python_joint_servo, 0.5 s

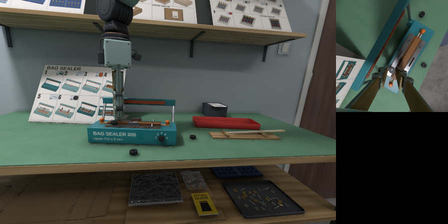R joints 38 37 100 0 43 127, 642 -486 97, 0 0 -100, -26 97 0, 31. Torso joints 25. Base. Camera 541 101 237, -14 -96 -23, -99 13 4
arm.servo_j([0.670, 0.643, 1.742, -0.002, 0.754, 2.213])
arm.gripper.move(0.031)
torso.move(0.025)
base.move(0.000, 0.000, 0.000)

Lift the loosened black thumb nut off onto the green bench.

arm.servo_j([0.671, 0.645, 1.741, -0.002, 0.755, 2.204])
arm.gripper.move(0.019)
